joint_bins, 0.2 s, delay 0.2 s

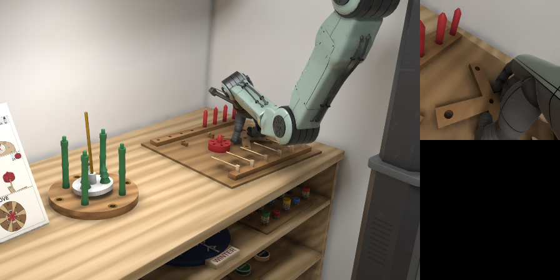R joints 19 22 75 -34 -78 72, 626 -301 8, 11 -1 -99, 3 -100 2, 30, tips 22 22 129, 22 90 131, 8 53 90, -13 48 80. Torso joints 718. Base. Camera -594 1101 726, 66 -66 -36, -69 -72 7

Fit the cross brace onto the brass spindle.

128 128 128 128 128 128 56 128 131 127 129 125 127 128 128 128 128 128 128 128 128 128 128
